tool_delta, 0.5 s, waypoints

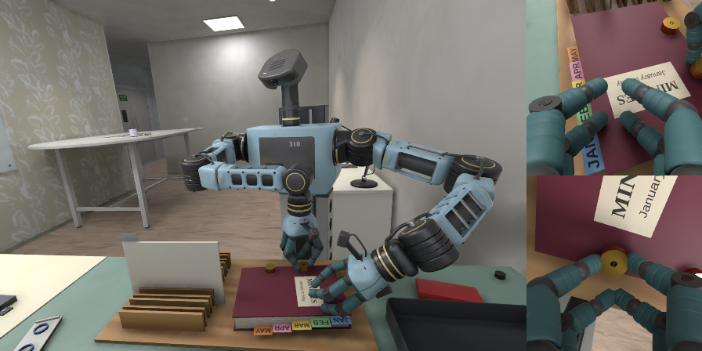R 75 378 578, 0 100 0, -97 0 -26, 18, tips 18 -17 130, 19 17 131, -19 5 126, -19 -4 126. L 96 367 434, -74 62 26, 33 0 94, 12, tips 18 14 131, 19 -14 131, -19 -14 131, -19 13 131. Base. Camera 438, -2 24 97, 100 6 0

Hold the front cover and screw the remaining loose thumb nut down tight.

R516482499500500661486t500533481i500455466m500469476r500531476 L497500503500500500499t500500499i500500500m500493502r500505502 B500500500
